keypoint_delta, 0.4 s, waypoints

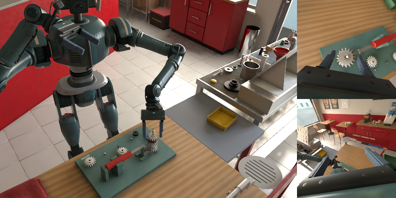R -189 389 803, 88 37 -29, -25 -14 -96, 110. L 64 851 838, 4 81 -58, -100 -1 -8, 67. Base. Camera 977, 3 61 80, 100 -5 0

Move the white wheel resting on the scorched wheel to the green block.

R500500500 L498499501520500499486500500 B500500500
